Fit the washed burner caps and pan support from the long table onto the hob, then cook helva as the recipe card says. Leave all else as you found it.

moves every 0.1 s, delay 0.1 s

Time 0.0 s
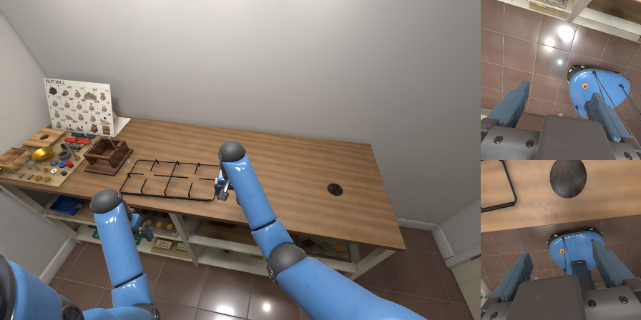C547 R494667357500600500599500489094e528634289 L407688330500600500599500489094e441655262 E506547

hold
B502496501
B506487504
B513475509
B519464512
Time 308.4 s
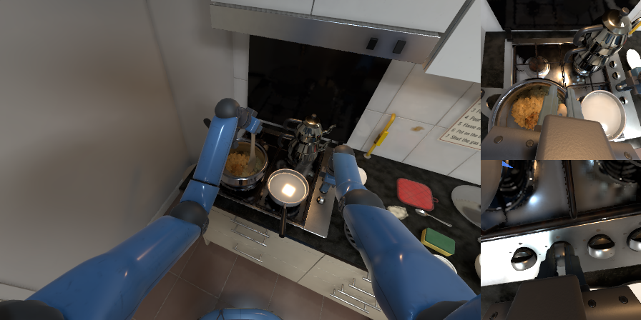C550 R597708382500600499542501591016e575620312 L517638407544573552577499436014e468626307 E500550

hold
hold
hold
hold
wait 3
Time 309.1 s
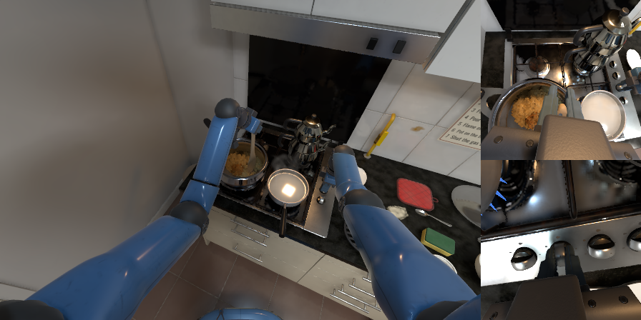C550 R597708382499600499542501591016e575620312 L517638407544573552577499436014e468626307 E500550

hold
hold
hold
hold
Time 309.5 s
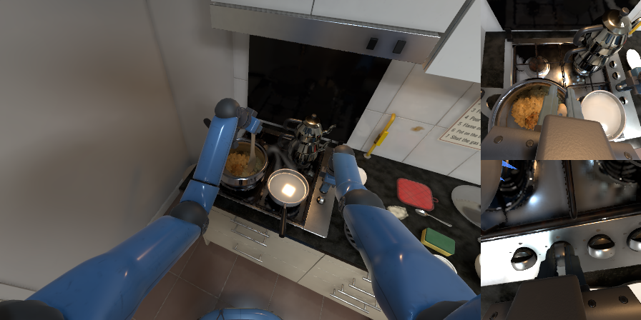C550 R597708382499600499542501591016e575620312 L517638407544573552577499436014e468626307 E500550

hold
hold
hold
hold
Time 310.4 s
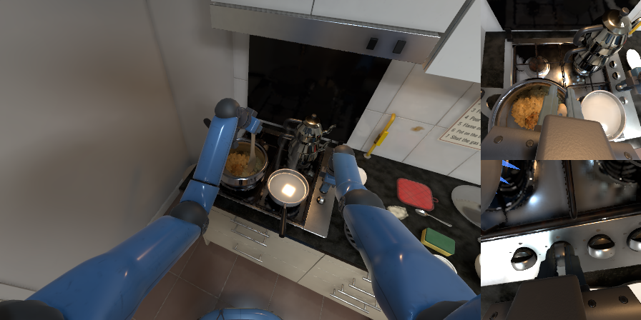C550 R597708382499600499542501591016e575620312 L517638407544573552577499436014e468626307 E500550

hold
hold
hold
hold
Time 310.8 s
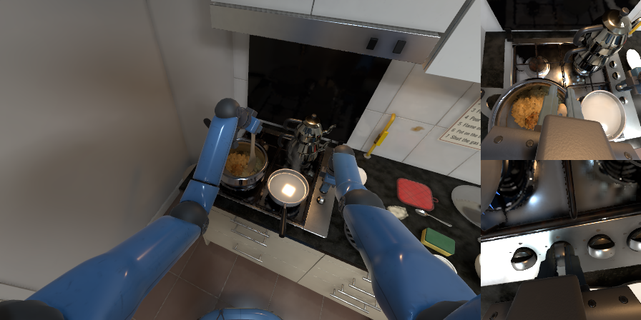C550 R597708382499600499542501591016e575620312 L517638407544573552577499436014e468626307 E500550

hold
hold
hold
hold
hold
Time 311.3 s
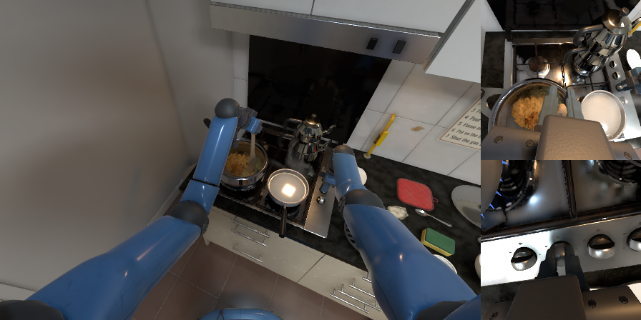C550 R597708382499600499542501591016e575620312 L517638407544573552577499436014e468626307 E500550

hold
hold
hold
hold
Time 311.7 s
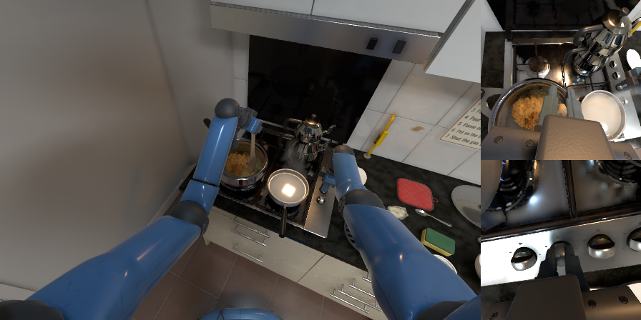C550 R597708382499600499542501591016e575620312 L517638407544573552577499436014e468626307 E500550

hold
hold
hold
hold
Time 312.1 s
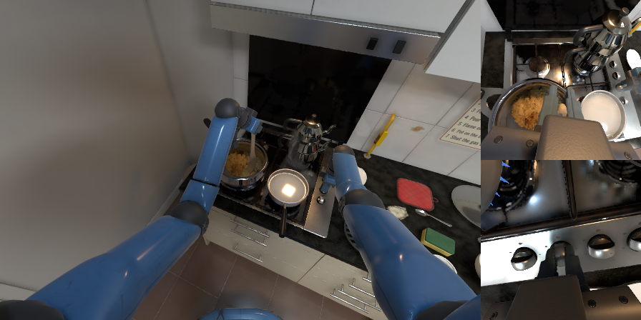C550 R597708382499600499542501591016e575620312 L517638407544573552577499436014e468626307 E500550

hold
hold
hold
hold
hold
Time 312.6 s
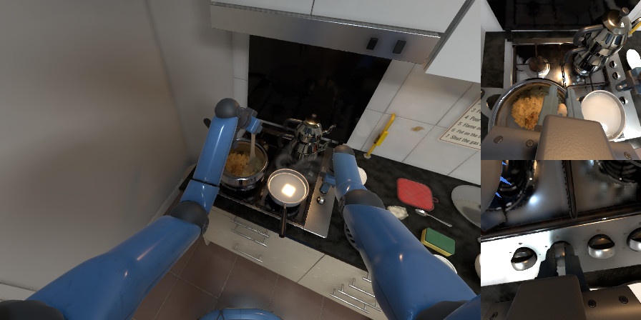C550 R597708382499600499542501591016e575620312 L517638407544573552577499436014e468626307 E500550

hold
hold
hold
hold
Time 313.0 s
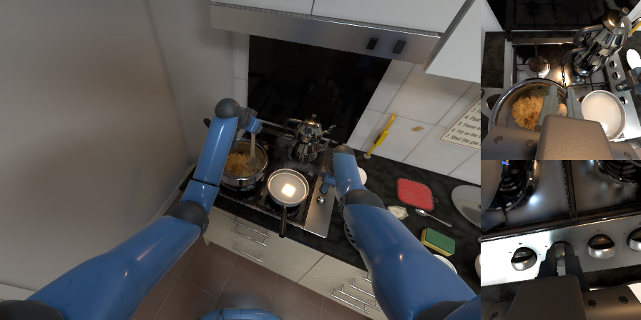C550 R597708382499600499542501591016e575620312 L517638407544573552577499436014e468626307 E500550

hold
hold
hold
hold
hold
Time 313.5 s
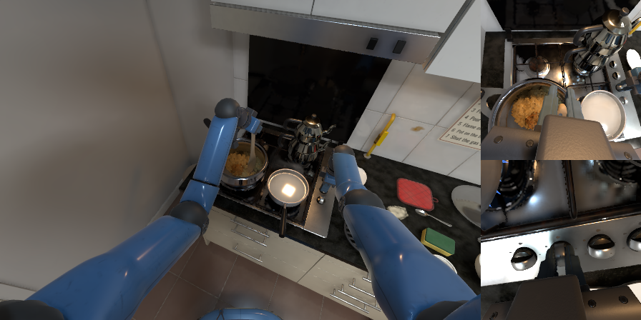C550 R597708382499600499542501591016e575620312 L517638407544573552577499436014e468626307 E500550

hold
hold
hold
hold
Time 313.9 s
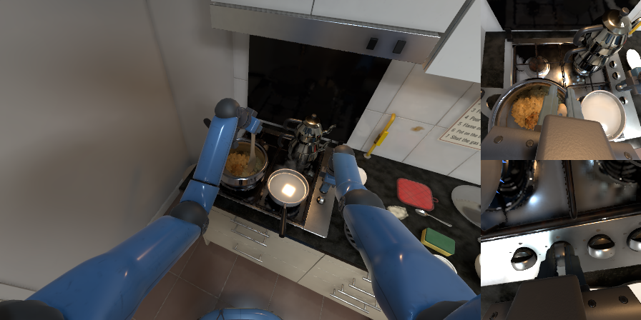C550 R597708382499600499542501591016e575620312 L517638407544573552577499436014e468626307 E500550

hold
hold
hold
hold
hold
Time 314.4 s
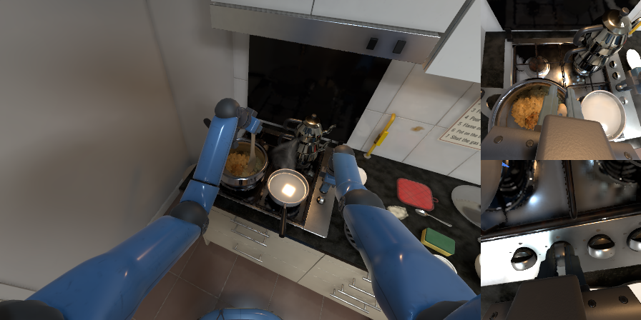C550 R597708382499600499542501591016e575620312 L517638407544573552577499436014e468626307 E500550

hold
hold
hold
hold
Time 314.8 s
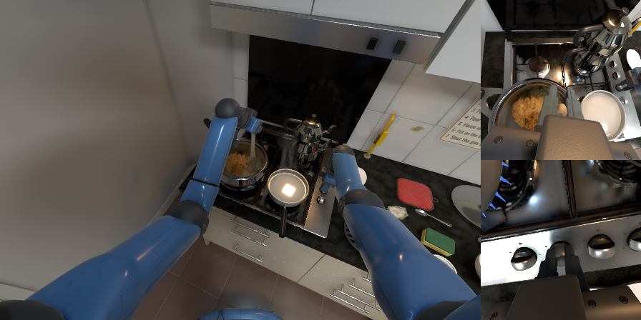C550 R597708382499600499542501591016e575620312 L517638407544573552577499436014e468626307 E500550

hold
hold
hold
hold
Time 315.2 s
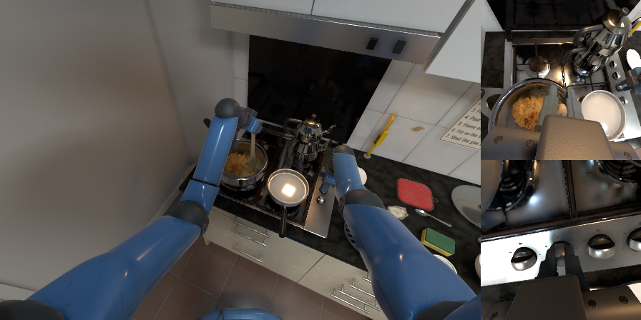C550 R597708382499600499542501591016e575620312 L517638407544573552577499436014e468626307 E500550

hold
hold
hold
hold
hold
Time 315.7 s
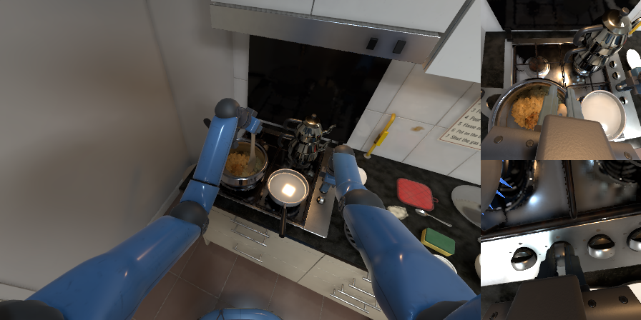C550 R597708382499600499542501591016e575620312 L517638407544573552577499436014e468626307 E500550

hold
hold
hold
hold
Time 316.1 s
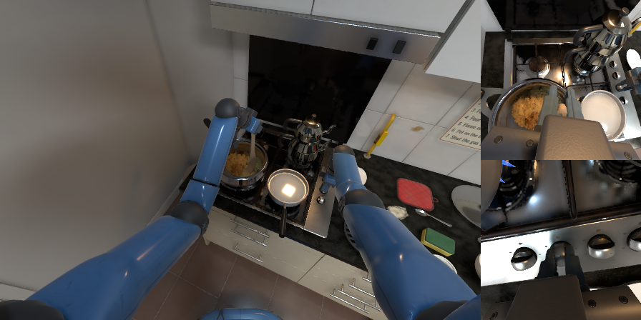C550 R597708382499600499542501591016e575620312 L517638407544573552577499436014e468626307 E500550

hold
hold
hold
hold
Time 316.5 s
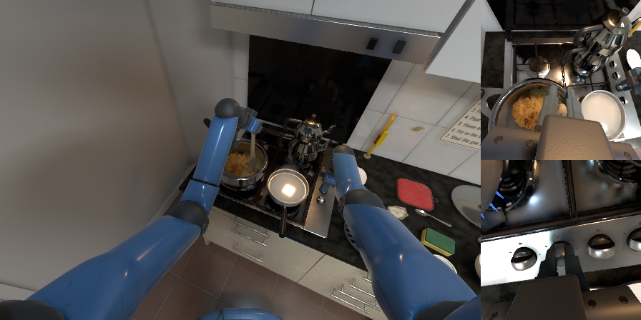C550 R597708382499600499542501591016e575620312 L517638407544573552577499436014e468626307 E500550

hold
hold
hold
hold
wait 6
